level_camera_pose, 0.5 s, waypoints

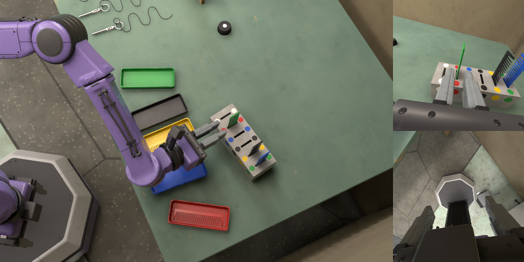R -323 882 123, 0 100 0, -14 0 -99, 94. L 63 1007 352, 80 26 54, 56 0 -83, 19. Camera 1098, 1 94 33, 100 -1 0
R419721281500600500486500401094 L516752338580526554556500417019

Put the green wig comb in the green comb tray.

L522754342
